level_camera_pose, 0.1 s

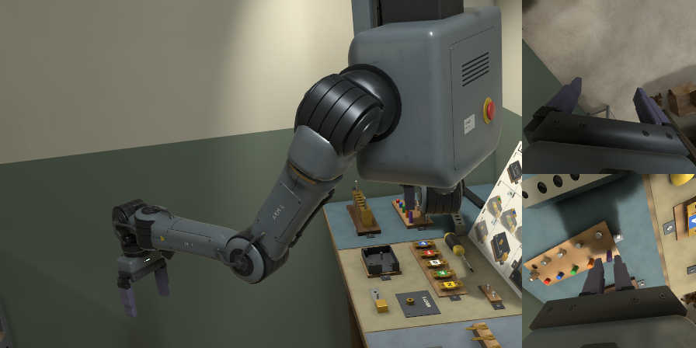R 365 706 1812, 0 100 0, -24 0 -97, 21. L -349 682 1333, 0 100 0, -59 0 -81, 94. Camera 777, -4 29 96, 99 12 0
R591676703500600500476500403021 L413671583500600500441500419094

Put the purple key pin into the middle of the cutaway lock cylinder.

R591680703500600500476500403021
